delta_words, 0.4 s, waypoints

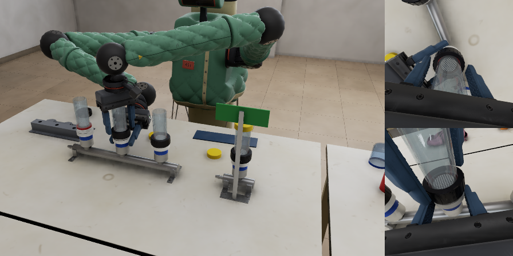R -214 524 888, -22 36 -91, -97 0 24, 51. L -214 475 886, 0 100 0, -80 0 -60, 66. Base. Camera 612, 0 48 88, 100 -1 0

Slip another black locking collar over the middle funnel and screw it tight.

R right 0 close 11 L left 1 ccw 7 close 22 B500500500
